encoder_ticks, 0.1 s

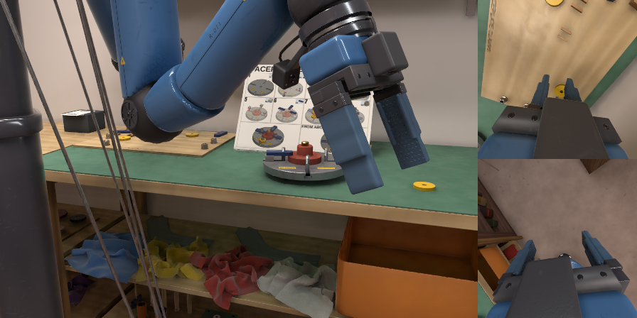R joints 72 -4 135 0 -104 0, 197 -576 224, 14 -43 -89, -95 -31 0, 94. L joints 48 27 76 -6 -104 98, 406 606 108, -9 4 -100, 54 84 -1, 33. Torso joints 801. Base. Camera -117 -852 337, 46 85 -26, 88 -48 -1
2870,2008,3584,2050,860,2045,94,2592,2351,2912,1985,864,3165,33,801,0,0,2048

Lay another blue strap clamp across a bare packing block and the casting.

2869,2007,3584,2050,860,2045,94,2665,2400,2826,1974,911,3094,33,801,0,0,2048
